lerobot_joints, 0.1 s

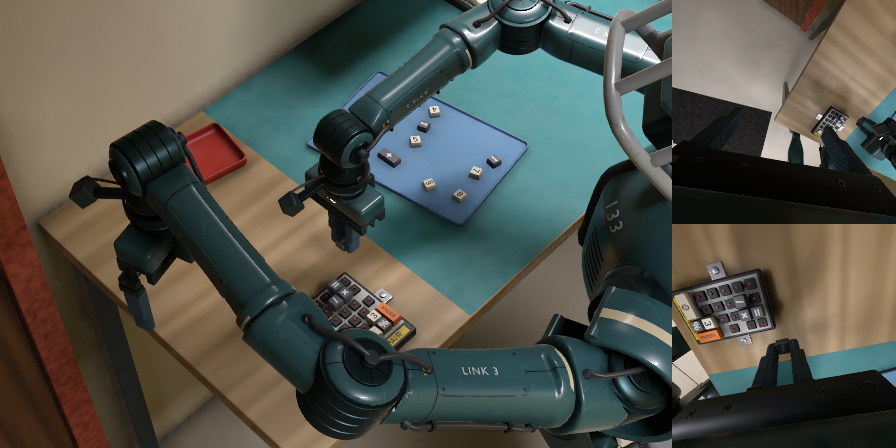R joints 94 5 -102 75 -83 80 -5, 483 34 72, 0 0 -100, 96 -27 0, 18. L joints 120 43 -103 64 -73 106 -159, 536 339 306, 0 0 -100, 0 -100 0, 110. Torso joints 387. Base. Camera 0 896 1340, 31 -54 -78, -88 -48 -2
{"right_j1.pos": 94.2, "right_j2.pos": 4.8, "right_j3.pos": -102.0, "right_j4.pos": 75.1, "right_j5.pos": -82.7, "right_j6.pos": 80.0, "right_j7.pos": -5.2, "right_grip.pos": 16, "left_j1.pos": 119.7, "left_j2.pos": 42.7, "left_j3.pos": -103.4, "left_j4.pos": 64.2, "left_j5.pos": -73.5, "left_j6.pos": 105.8, "left_j7.pos": -158.7, "left_grip.pos": 100, "t1.pos": 387.0, "forward.pos": 0.0, "left.pos": 0.0, "turn_left.pos": 0.0}

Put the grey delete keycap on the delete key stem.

{"right_j1.pos": 93.1, "right_j2.pos": 1.2, "right_j3.pos": -102.4, "right_j4.pos": 74.5, "right_j5.pos": -83.5, "right_j6.pos": 79.1, "right_j7.pos": -1.6, "right_grip.pos": 11, "left_j1.pos": 119.8, "left_j2.pos": 42.7, "left_j3.pos": -103.4, "left_j4.pos": 64.2, "left_j5.pos": -73.5, "left_j6.pos": 105.8, "left_j7.pos": -158.6, "left_grip.pos": 100, "t1.pos": 387.0, "forward.pos": -0.1, "left.pos": -0.1, "turn_left.pos": 0.0}
